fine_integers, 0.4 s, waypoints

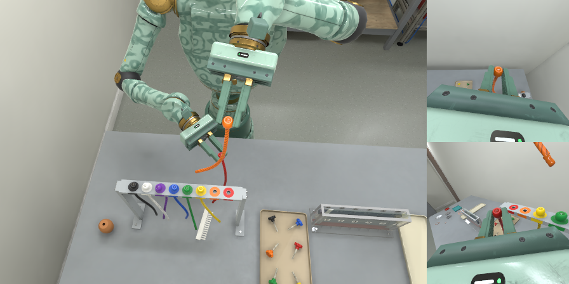R 526 -14 369, 69 71 -14, 71 -70 0, 18. L 629 3 701, 82 -18 -54, -23 -97 -1, 18. Base. Camera 919 -1 1109, -51 -4 -86, -8 100 0
52616,-1441,36949,-18877,-7872,-16442,1833,62918,256,70056,26542,-3130,14556,1839,0,0,0

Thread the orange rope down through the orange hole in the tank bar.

52586,-1440,36984,-18873,-7877,-16440,35,63628,-564,70430,26276,-3195,14821,0,2,-1,0
